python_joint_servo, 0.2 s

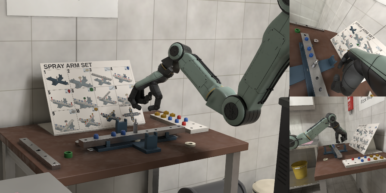R joints -27 22 101 19 -90 -26, 569 340 107, 0 1 -100, 52 86 0, 13, tips 22 34 128, 24 79 130, 8 52 89, -14 49 79. Torso joints 679. Base. Camera -1057 664 487, 96 -19 -19, -19 -98 3
arm.servo_j([-0.468, 0.388, 1.762, 0.329, -1.578, -0.456])
arm.gripper.move(0.013)
arm.move_thumb(0.022, 0.034, 0.128)
arm.move_index(0.024, 0.079, 0.130)
arm.move_middle(0.008, 0.052, 0.089)
arm.move_ring(-0.014, 0.049, 0.079)
torso.move(0.679)
base.move(0.000, 0.000, 0.000)

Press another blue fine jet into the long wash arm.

arm.servo_j([-0.364, 0.430, 1.692, 0.394, -1.590, -0.572])
arm.move_thumb(0.022, 0.034, 0.129)
arm.move_middle(0.008, 0.053, 0.089)
